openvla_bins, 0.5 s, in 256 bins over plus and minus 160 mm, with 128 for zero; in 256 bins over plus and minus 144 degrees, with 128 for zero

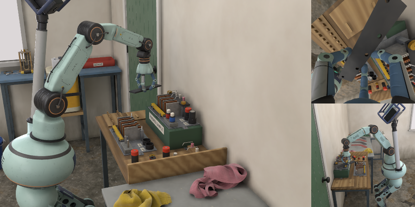R -58 -85 2027, 2 94 33, 74 20 -64, 47, tips 0 -38 147, 22 17 145, -22 18 145. Base. Camera 782, -1 -94 -33

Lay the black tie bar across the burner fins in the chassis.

125 169 47 128 95 117 58 128 128 128 129 127 128 127 127 128 128 128 128
